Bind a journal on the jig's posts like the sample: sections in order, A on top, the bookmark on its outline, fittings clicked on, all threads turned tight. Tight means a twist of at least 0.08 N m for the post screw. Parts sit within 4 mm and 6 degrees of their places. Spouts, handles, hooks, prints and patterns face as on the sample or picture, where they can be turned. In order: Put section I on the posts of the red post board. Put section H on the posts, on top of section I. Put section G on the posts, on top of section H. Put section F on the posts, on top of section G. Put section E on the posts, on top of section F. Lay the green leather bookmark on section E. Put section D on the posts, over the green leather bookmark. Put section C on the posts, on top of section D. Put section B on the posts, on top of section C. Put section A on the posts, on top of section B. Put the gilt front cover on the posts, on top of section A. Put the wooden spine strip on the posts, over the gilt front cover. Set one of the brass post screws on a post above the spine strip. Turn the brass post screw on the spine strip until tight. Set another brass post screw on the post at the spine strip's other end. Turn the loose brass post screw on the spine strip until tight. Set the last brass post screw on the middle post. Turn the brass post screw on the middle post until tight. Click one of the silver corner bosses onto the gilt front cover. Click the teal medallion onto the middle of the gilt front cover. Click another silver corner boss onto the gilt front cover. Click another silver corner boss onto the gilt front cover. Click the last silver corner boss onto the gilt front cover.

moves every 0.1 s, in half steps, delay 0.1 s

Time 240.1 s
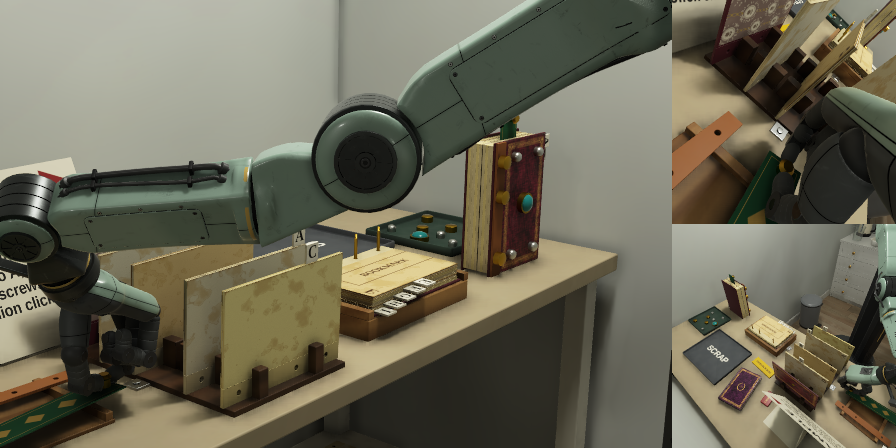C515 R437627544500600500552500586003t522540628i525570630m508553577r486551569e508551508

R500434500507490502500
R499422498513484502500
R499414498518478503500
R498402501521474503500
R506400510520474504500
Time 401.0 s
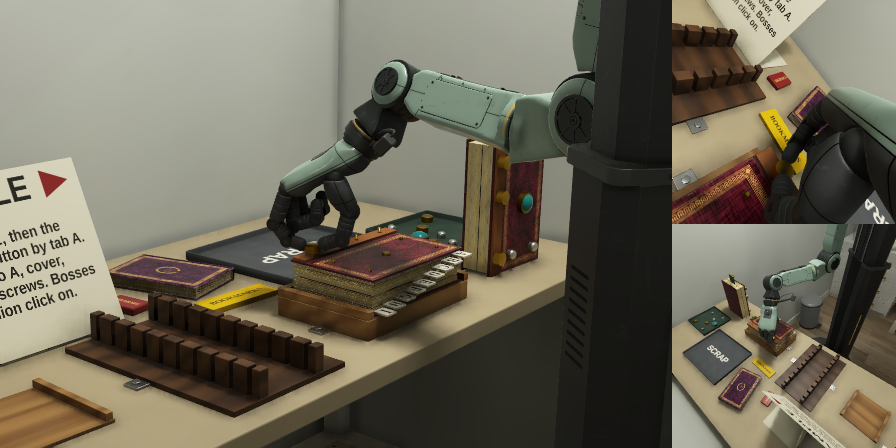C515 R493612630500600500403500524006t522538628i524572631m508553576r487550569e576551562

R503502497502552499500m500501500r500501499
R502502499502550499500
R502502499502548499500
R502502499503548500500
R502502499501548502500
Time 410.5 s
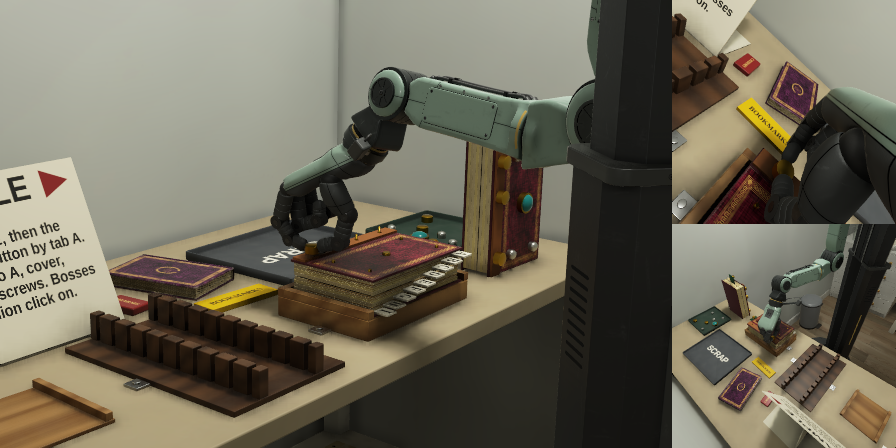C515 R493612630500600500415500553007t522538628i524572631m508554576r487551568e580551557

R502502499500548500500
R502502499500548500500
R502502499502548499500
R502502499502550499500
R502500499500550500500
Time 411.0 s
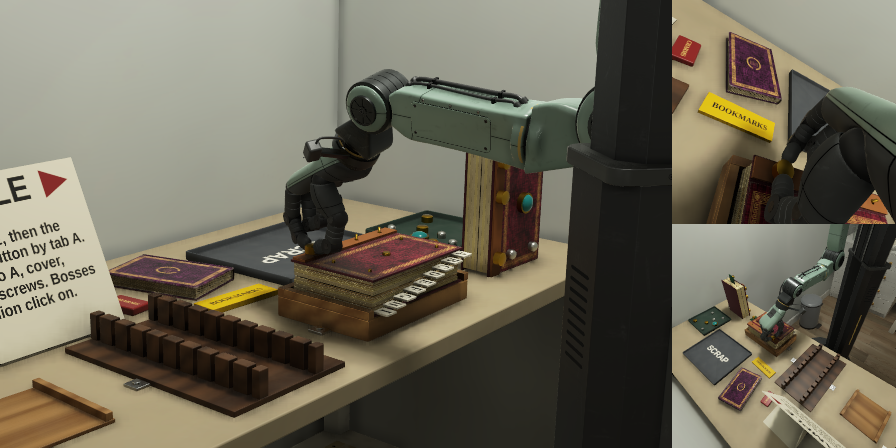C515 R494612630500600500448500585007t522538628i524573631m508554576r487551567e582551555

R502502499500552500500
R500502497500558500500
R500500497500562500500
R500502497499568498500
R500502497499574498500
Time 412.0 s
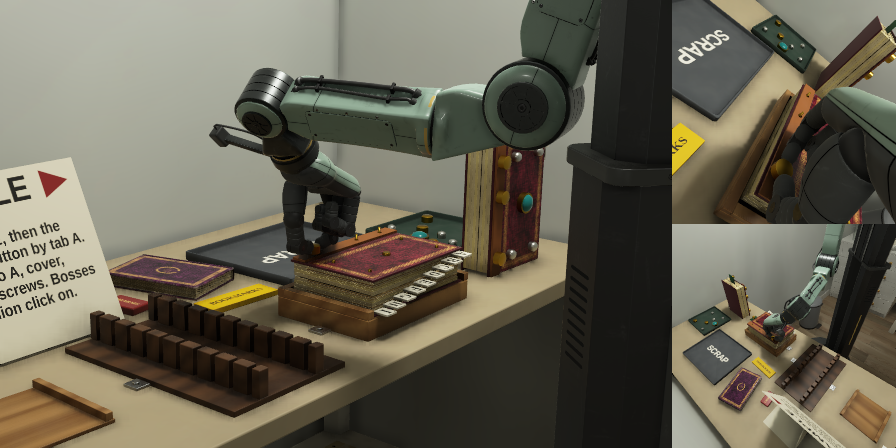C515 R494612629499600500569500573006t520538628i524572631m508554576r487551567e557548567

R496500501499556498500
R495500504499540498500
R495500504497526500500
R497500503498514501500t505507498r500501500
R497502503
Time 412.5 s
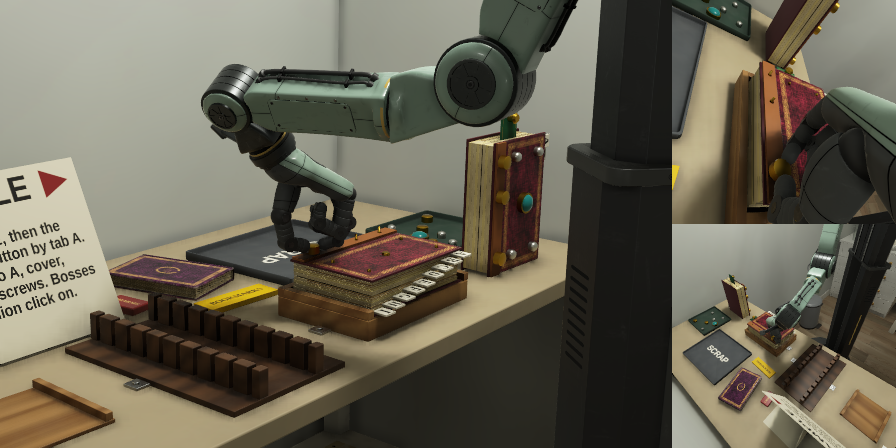C515 R494612628500600500592500539006t519538628i524572631m508554576r487551567e544542574

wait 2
Rt503505498i501495497
Rt500501500i500499500
Rt500499500i500501500
hold
Rt501499500i500501500
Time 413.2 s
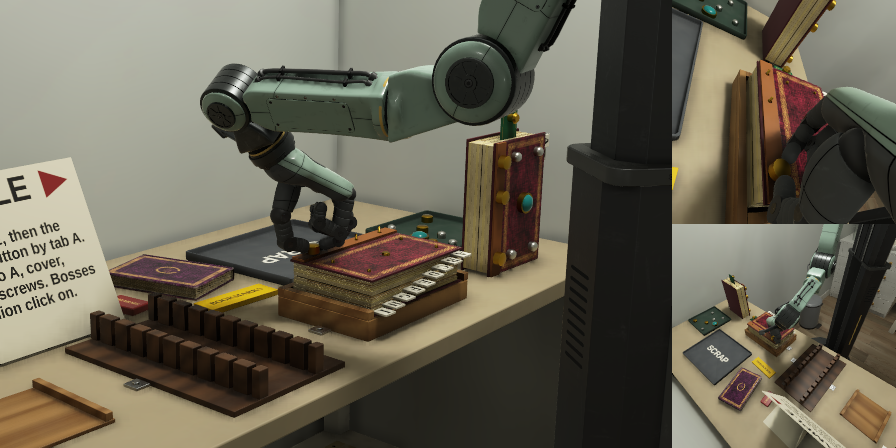C515 R494612628500600501593500538008t519537628i524573631m508554576r487552567e543542574

Rt501498500
Rt501495501i500503500
hold
Rt500497500i499503499
Rt501501500i500502500m500499505r500498504
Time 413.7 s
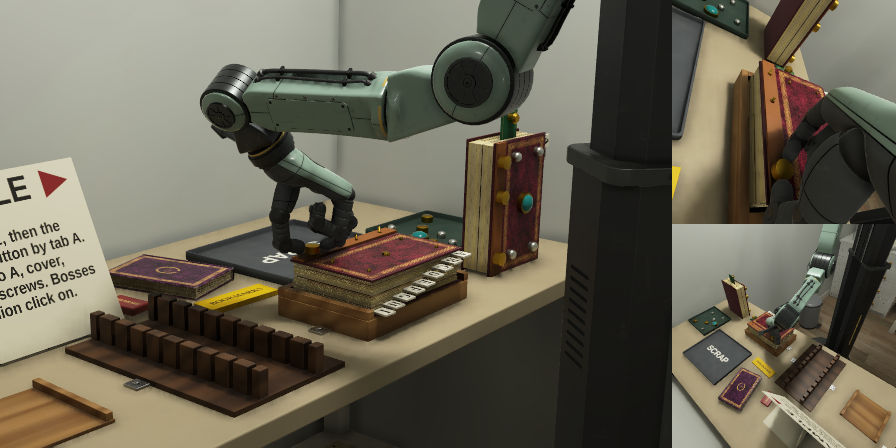C515 R494612628500600500592500538014t520532629i524576631m508554576r487552567e543542575

Rt501502500m500498509r500497507
R500500500500496500500i500501500m500498509r500497509
R500500500500488500500t501501500m500500507r500499507
R501500502500476500500m500500505r500500505
R503500500500464500500r500500503
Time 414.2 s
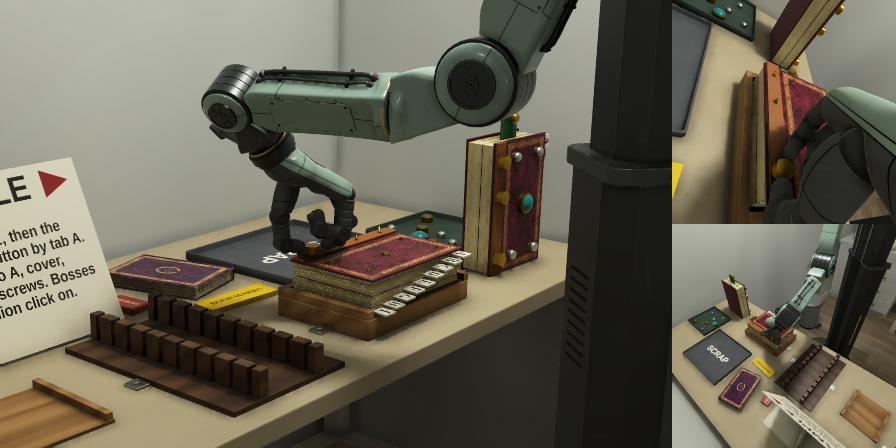C515 R493612629500600500590500544012t522534629i523578630m508553587r487549577e544543574

R503500500500454500500
R503500500500446500500
R501500502501442502500
R501500502501442502500m500500501
R501500502500448500500
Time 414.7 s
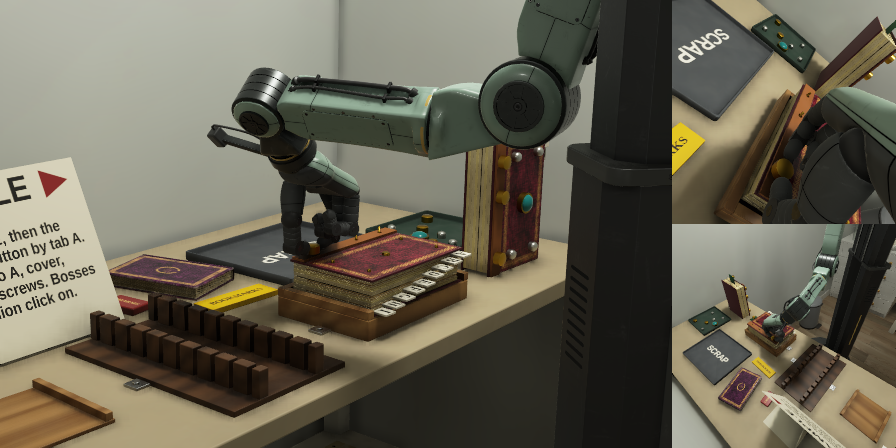C515 R494612629500600500559500581012t522534629i523578630m508552589r487549579e556547567

R501500502500456500500
R500500500501468502500
R500500500501480502500
hold
hold
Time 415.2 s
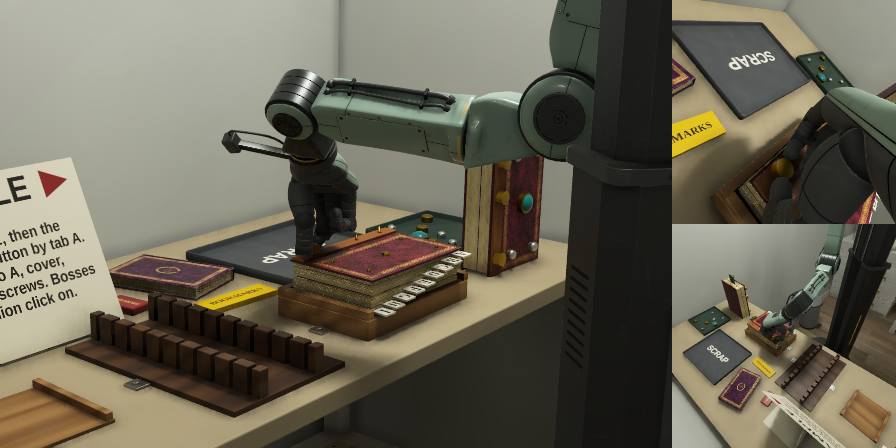C515 R494612629500600500530500595012t522534629i523578630m508552590r487549579e566550563

hold
R500502500t500502500i500498500
R500502503501502502500t500505500i500495500
R500500503501504502500
R498500501500506500500t500499500i500495500
R500500500500510500500i500499500
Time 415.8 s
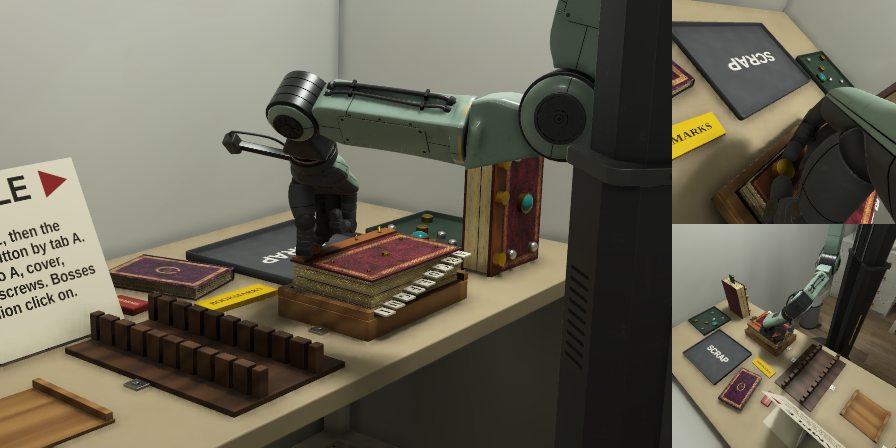C515 R494612629499600500532500595008t522537629i524575631m508552590r487549579e566550563

R500500500500518500500t501504497i501495497m500500498r500500499
R500500500500530500500t502511495i502491495m500499496r500500496
R499500498500540500500t502515494i502487493
R499500498499546498500m500500496r500500496
R499500498499548498500t503514495m500500496r500500497
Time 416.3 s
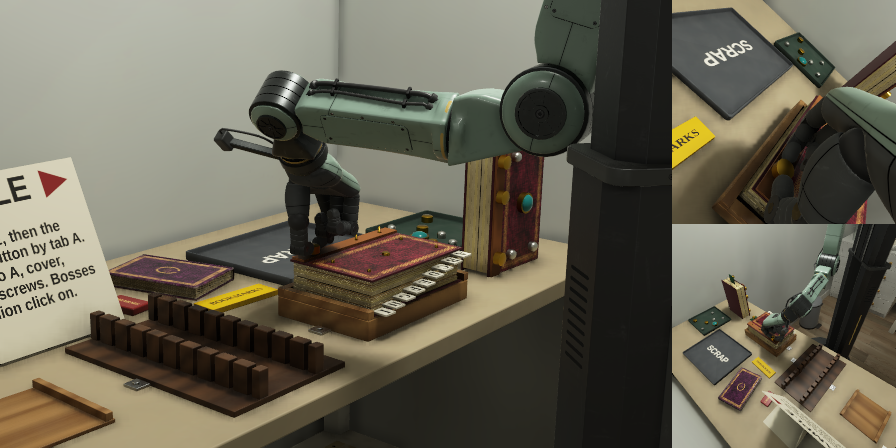C515 R494612629499600501552500585006t521537628i524573630m508552586r487549576e560549565

R499500498500548500500i503487494m500500496r500500497
R499500498500548500500m500500496r500501497
R498500501499546498500i502487494m500500496r500501497
R497500503497544500500
R497500503497534500500t506514494i501488494m500501497r500501497
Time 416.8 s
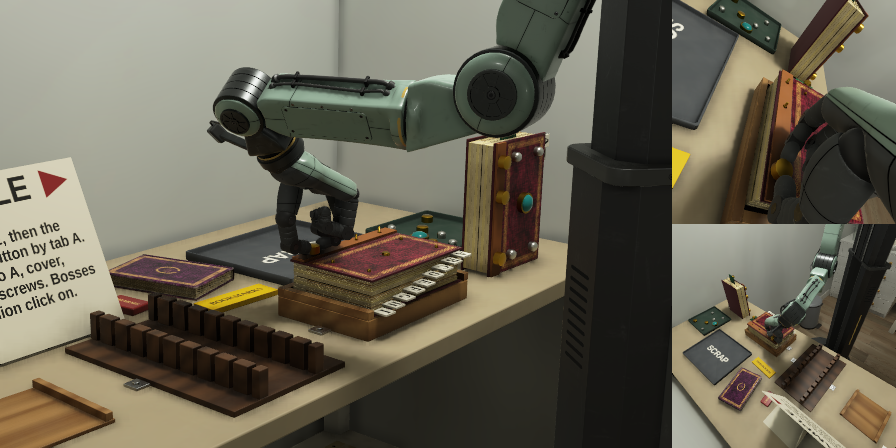C515 R494612629500600501584500554005t519538628i525572630m508552580r487549571e548544571

R497500503500522500500
R497500503500512500500
Rm500501498r499502499
R497500505
hold
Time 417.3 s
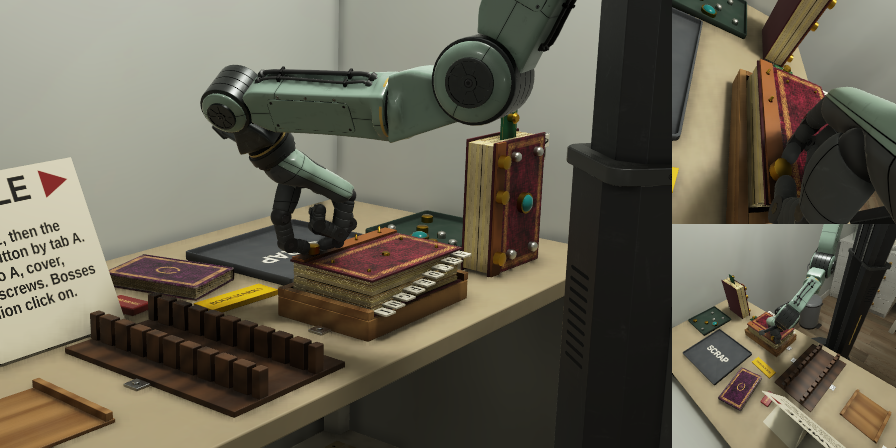C515 R494612628500600501593500537005t519538628i524571629m508553576r486551568e543542574

Rt505510495i501491496
R498500504t502504499i501497499r500499500
R498500501t500499500i500501500m500500501
hold
Rt501499500i500501500
R498492501500490500500t501499500
R500484500500480500500t501496500i500502499
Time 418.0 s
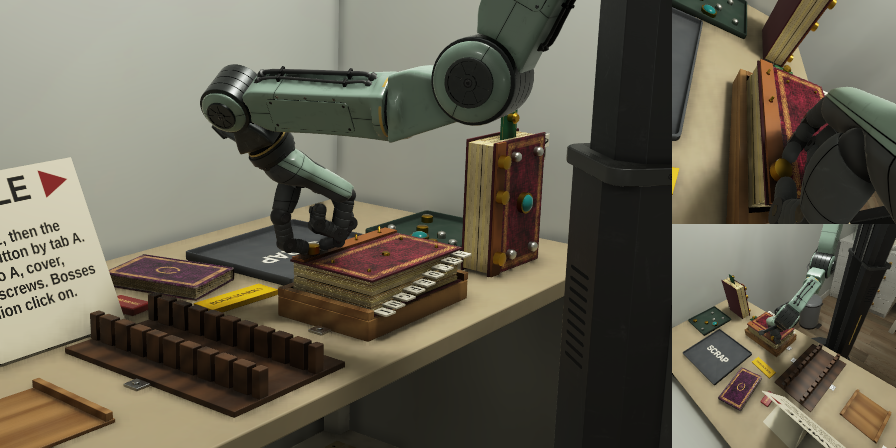C515 R494612628500600501593500537008t518537628i524573630m508554577r486551568e543542574

R502478499500472500500t502494500i499507499m500499504r501499503
R503476503500470500500t502496500i498507500m500500507r501499506
R512472524500474500500t503499500i499505501m500500507r500499506
R524472550500480500500m500500507r500499507
R534474574500488500500m500499506r500499506
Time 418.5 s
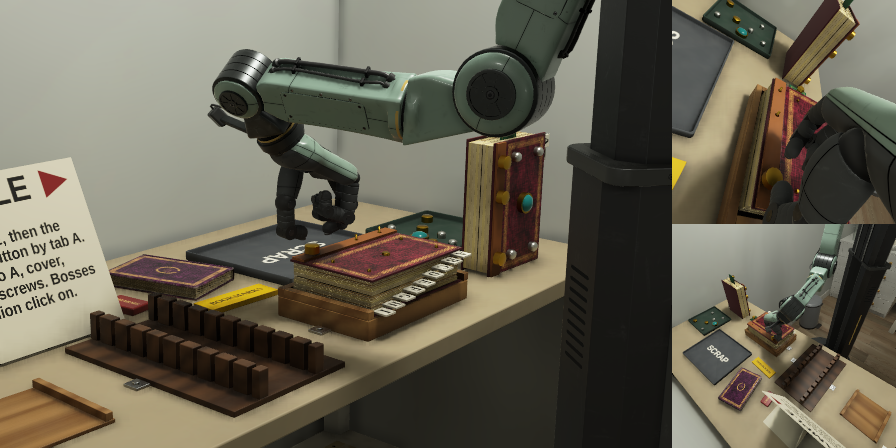C515 R495606630500600500581500558016t521532628i523580630m508553583r487550573e550545571

R544474589500494500500r500499505
R545474596
R545472596502498499500m500500501
R546472594502496499500
R546474594
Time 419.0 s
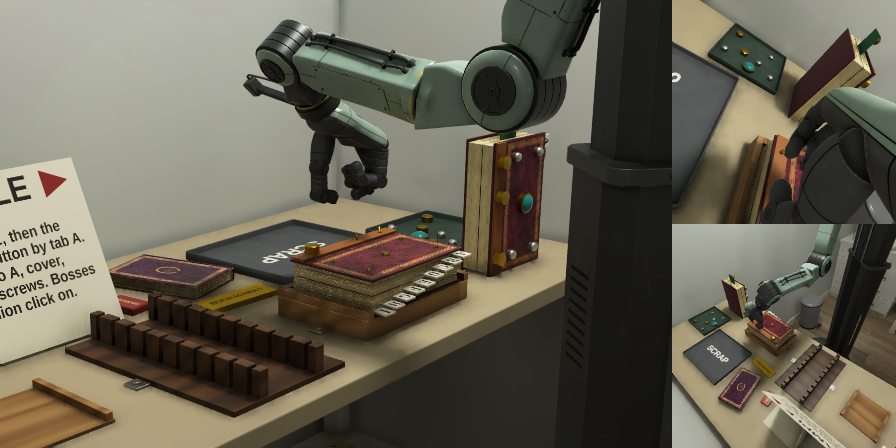C515 R507598657500600499577501564015t522532628i523581630m508552589r486549580e553544580

R545474596503498500500
R545474596503498500500
R545472596502496499500
R546472597
R545472596503498500500
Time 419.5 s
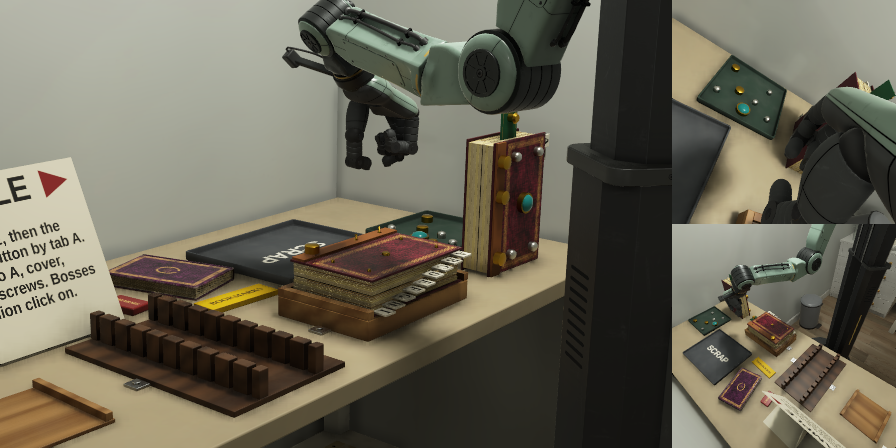C515 R519591680500600499575501566015t522532628i523581630m508552589r486549580e553541590

R545474596503498500500
R545474596502496499500
R545472596
R545472596501498502500
R545472596501498502500
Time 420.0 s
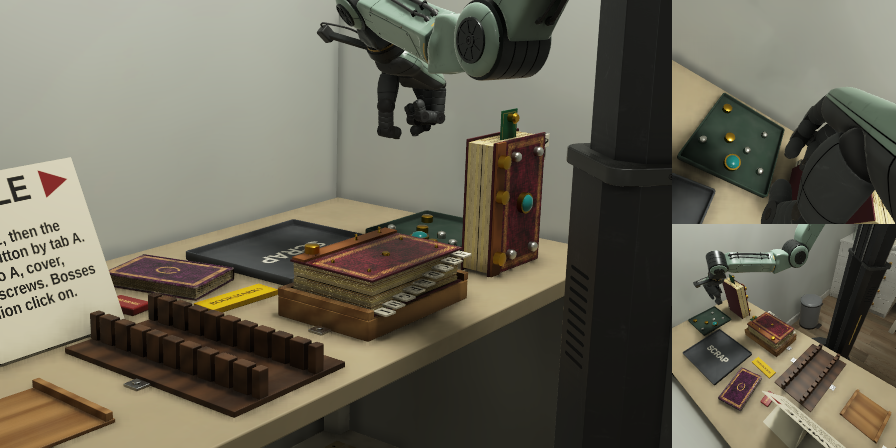C515 R533583709500600499573500568015t522532628i523581630m508552589r486549580e553530611

R542474593503496500500
R539476585
R530480566
R521486546
R508494522
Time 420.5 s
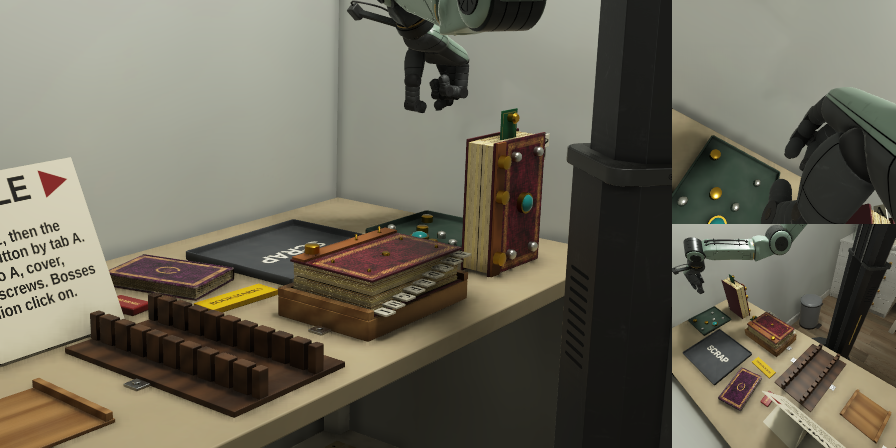C515 R543577731500600500571500570015t522532628i523581630m508552589r486549580e555517627

R502496506500498500500
hold
R499500498
hold
hold
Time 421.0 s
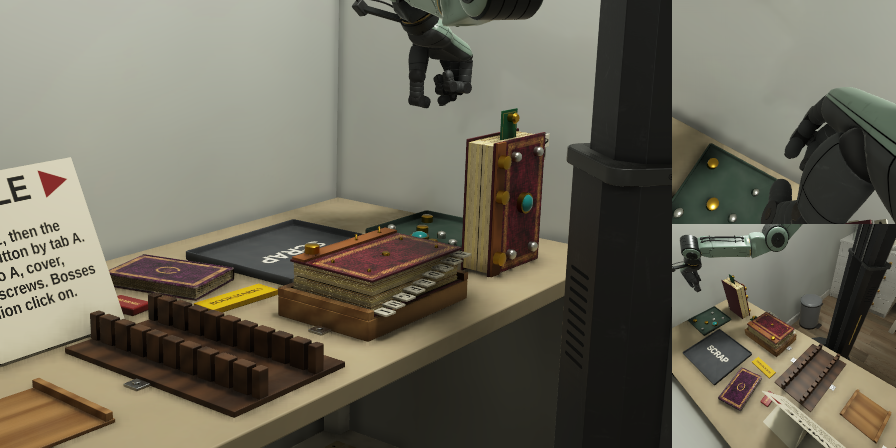C515 R544576733500600500571500571015t522532628i523581630m508552589r486549580e555517628

R498502501
R500510500e500512500
R500522500e500526500
R500534500e502536499
R500542500e500540500
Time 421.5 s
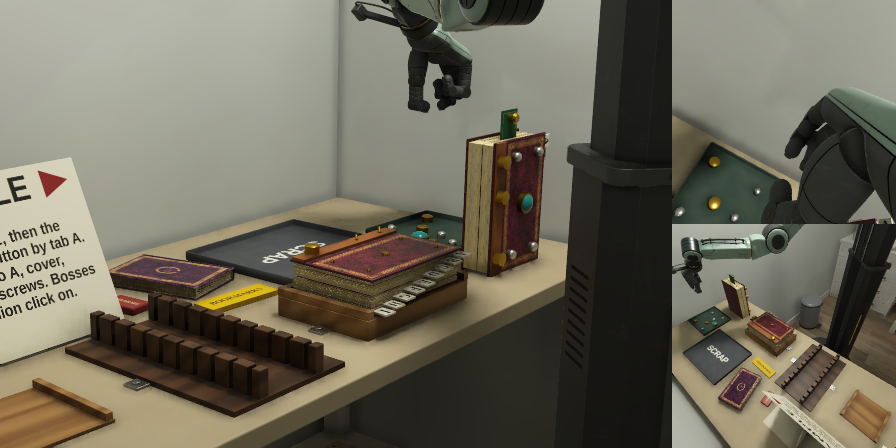C515 R544579733500600500571500571015t522532628i523581630m508552589r486549580e555520628

R500552500e500542500
R500554500e500542500
R500544500e500542500
R500540500e502542499
R500540500e502542499
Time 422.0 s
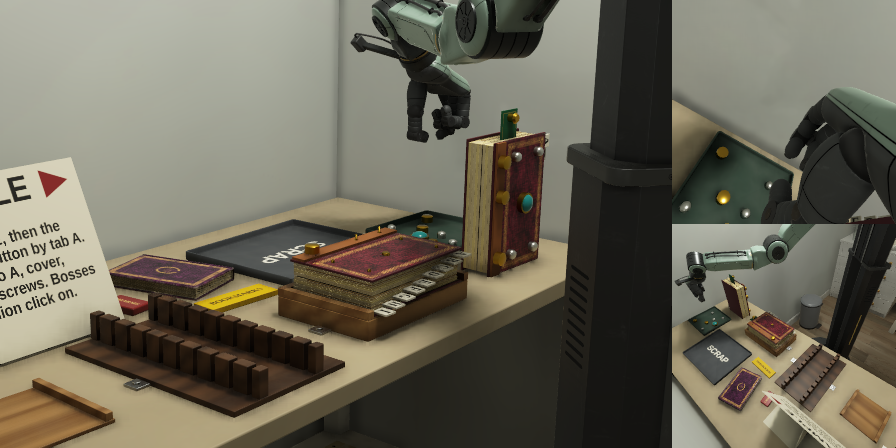C515 R544592733500600500571500571015t522532628i523581630m508552589r486549580e555531628

R500542500e500542500
R500540500e500544500
R500544500e500544497
R500544500e500544497
R502542499e502544499
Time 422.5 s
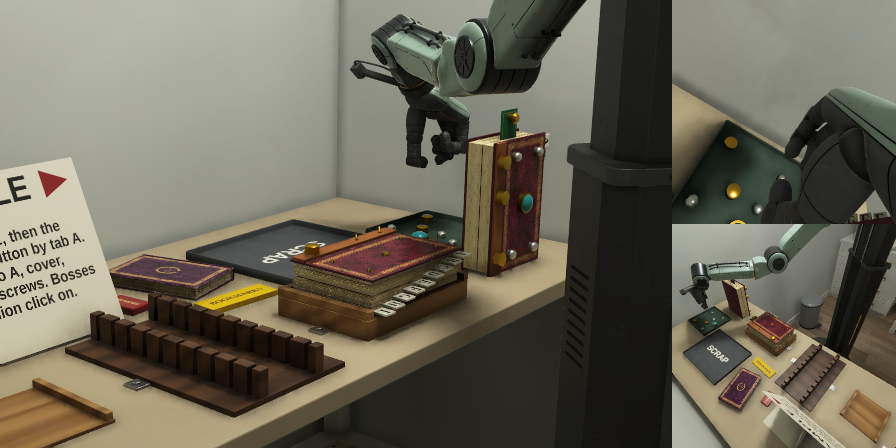C515 R544605733500600500571500571015t522532628i523581630m508552589r486549580e555545628

R500538500e502542499
R500542500e500542500
R500544500e500544500
R500542500e500544497
R500534500e500544497
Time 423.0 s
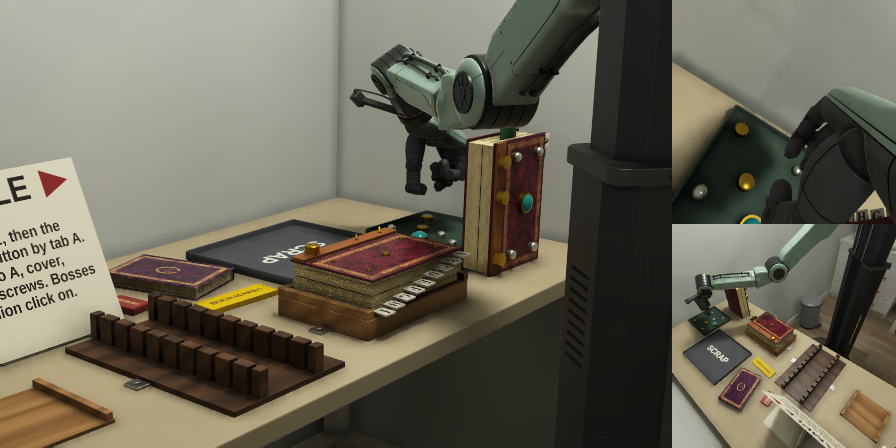C515 R544616733500600500571500571015t522532628i523581630m508552589r486549580e555555628

R500524500e500538497
R500514500e500522500
Re502504499
hold
hold
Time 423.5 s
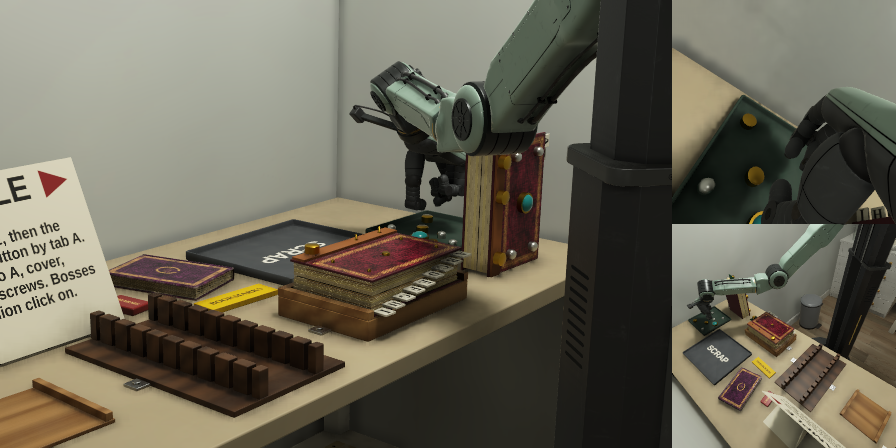C515 R544621733500600500571500571015t522532628i523581630m508552589r486549580e555562628

hold
R495514504
R491526508
R489536509502502499500
R491538511
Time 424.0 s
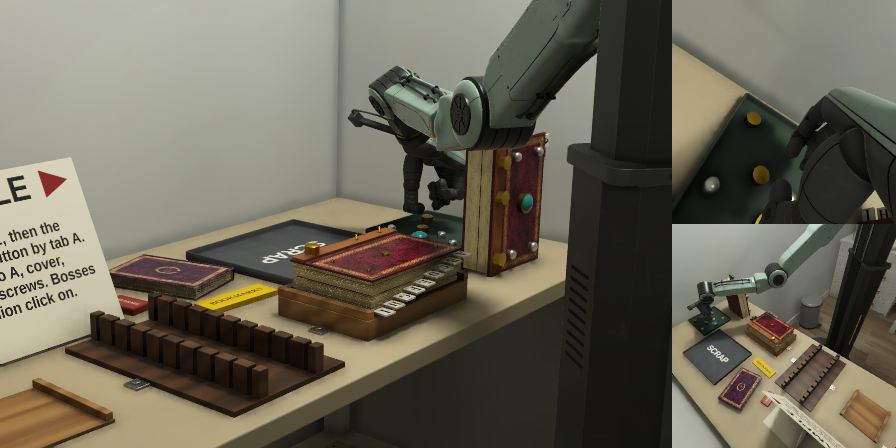C515 R543624734500600499571500571015t522532628i523581630m508552589r486549580e554560629

R495534507
R497524503
R499522498
R500518500
hold
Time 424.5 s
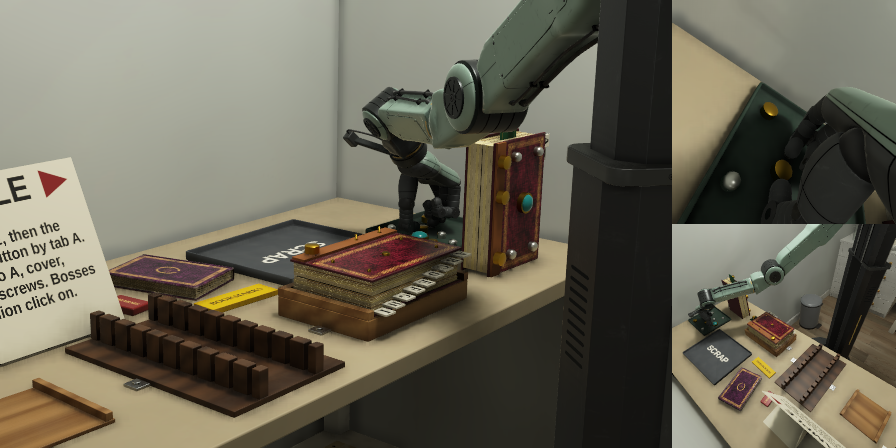C515 R542633735500600500571500570015t522532628i523581630m508552589r486549580e552555633

R500504500i500500501
hold
hold
Rt500503501i500498501
Rt500505501i500496501
Rt500504500
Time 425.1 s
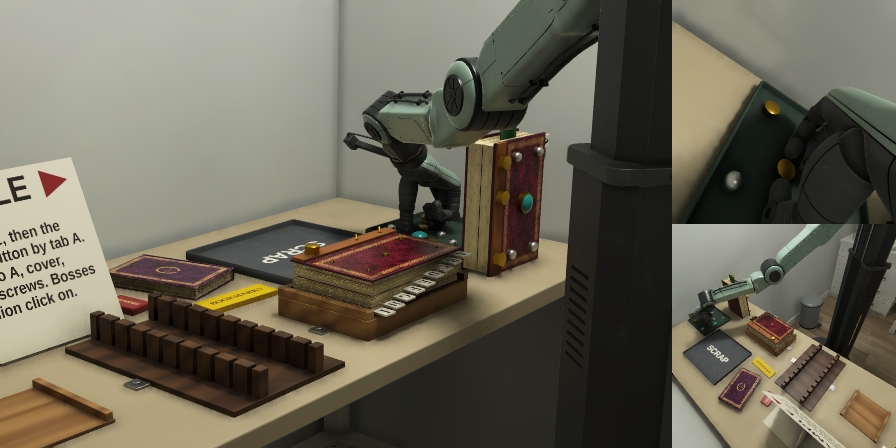C515 R542633736500600501571499570013t522533629i523579630m508552589r486549580e552555633

R499504498t500503500i500495501
Ri500495500
Rt500502500
Rt500499499i500499499
Rt501502498i501497498m500500497r500500497
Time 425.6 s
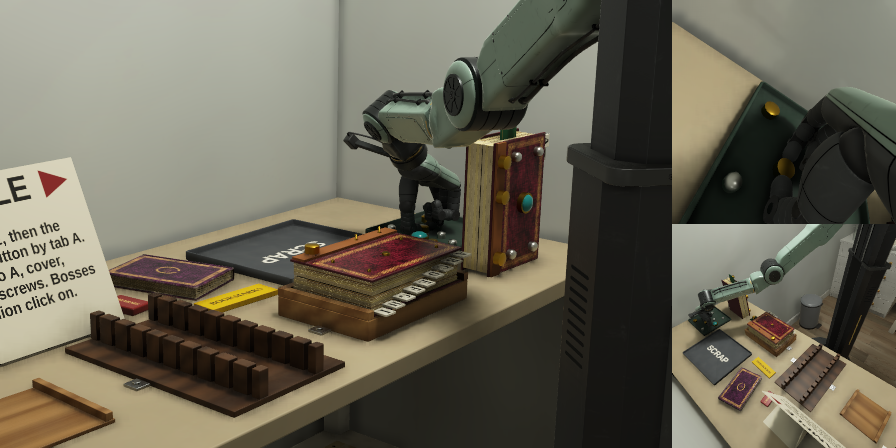C515 R542633736500600501571499570008t522537629i524575631m508552589r486549580e552555633

Rt501505497i501494497m500500496
Rr500500496
Rt501506498i501494499m500500496r500500497
Rt501506498m500500496r500500497
Rm500500496r500500497
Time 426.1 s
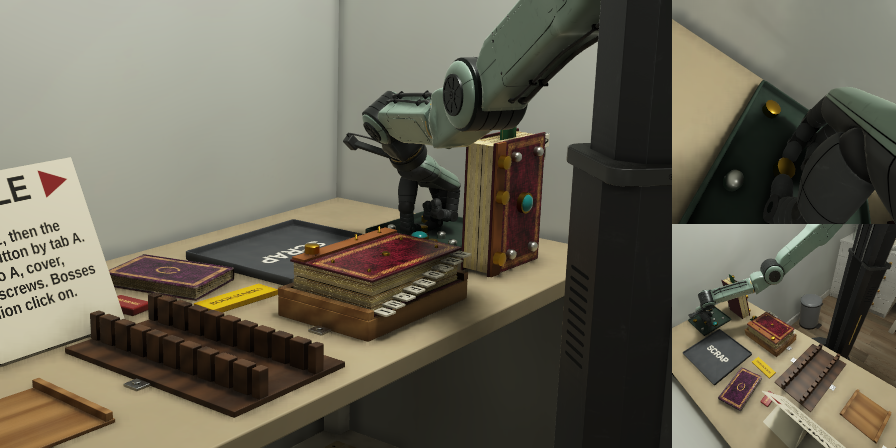C515 R541634736500600501571499570007t522537628i524573630m508552583r486549574e552555633

Rt501507498i501494498m500500496r500501497
hold
Rm500500496r500501497
hold
Rm500501497r500501497
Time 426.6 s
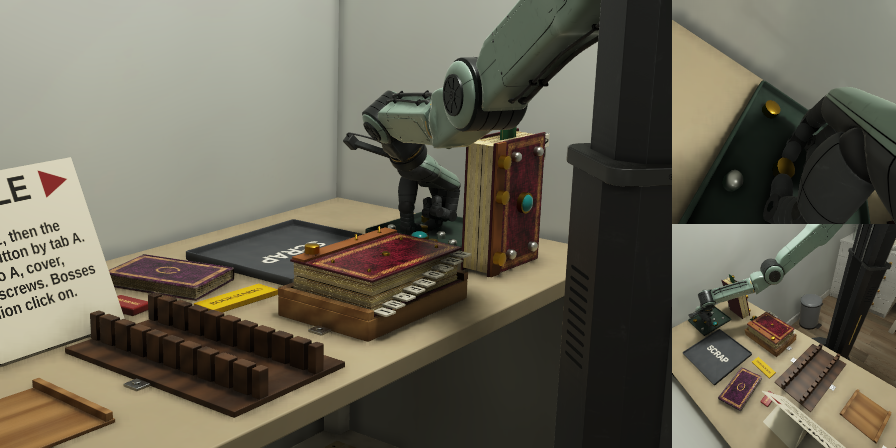C515 R541634736500600501571499570006t522538628i524573630m508552577r486550570e552555633

R500496500
R500484500
R500472500i501493497m500501500r500501499
R500462500
R502468499
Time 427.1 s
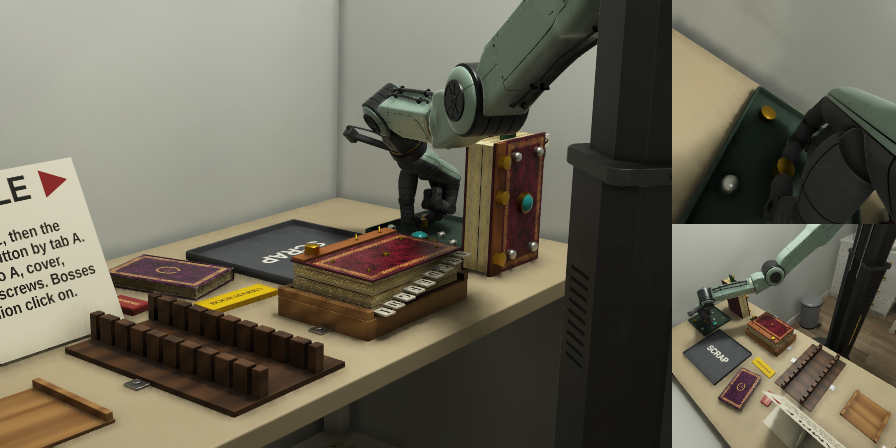C515 R541629735500600500571499570007t522538628i524573630m508554576r486551568e552557632

hold
R500498500
hold
hold
R500496500
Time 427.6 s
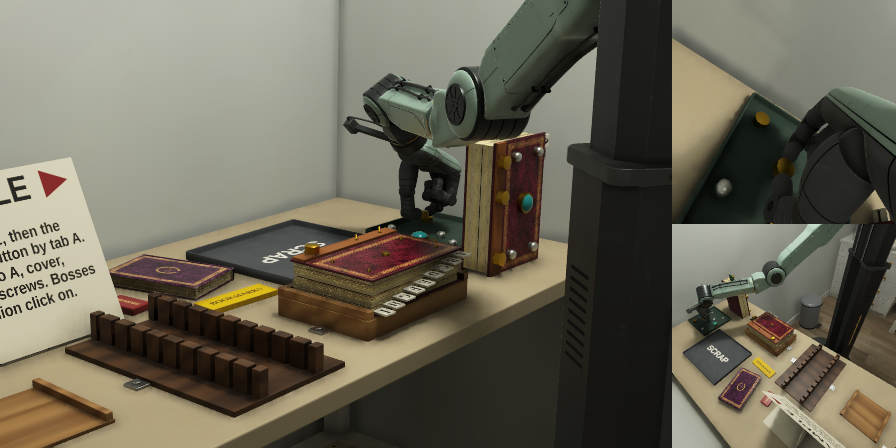C515 R541626735500600500571500570007t522538628i524573630m508554576r486552568e553558631

R500488500e502490499
R500476500e502476499
R500466500e500464500
R502458499e502462499
R500448500e502462499
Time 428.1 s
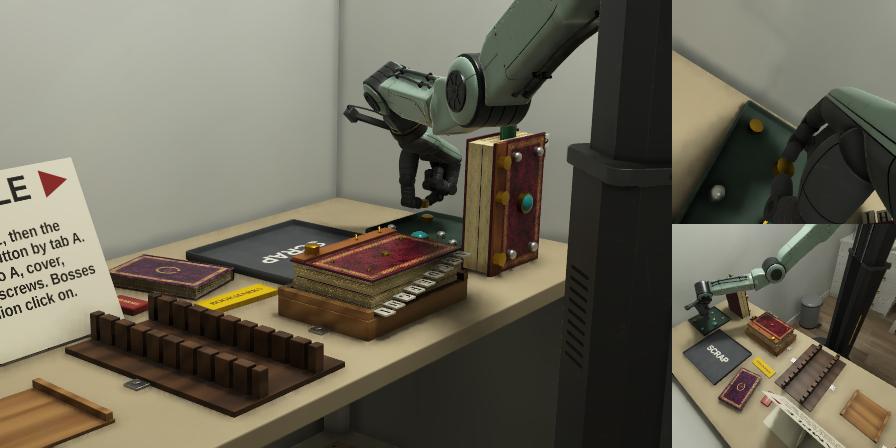C515 R542619735500600500571499570007t522538628i524573630m508554576r486552568e553551631

R500452500e502462499
R500460500e500460500
R500462500e500460500
R500462500e500460500
R500462500e500460500
